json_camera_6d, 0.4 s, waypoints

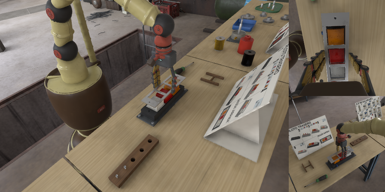R 93 -45 855, 9 75 65, 77 36 -53, 75. Base. Camera 628, -8 -76 -65
{"arm": {"position": [0.093, -0.045, 0.855], "rotation": [0.631, -0.549, 0.548, 0.770, 0.359, -0.526], "gripper": 0.075}, "base": [0.000, 0.000, 0.000]}

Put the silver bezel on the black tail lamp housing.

{"arm": {"position": [0.086, -0.041, 0.852], "rotation": [0.632, -0.543, 0.553, 0.771, 0.362, -0.525], "gripper": 0.066}, "base": [0.000, 0.000, 0.000]}
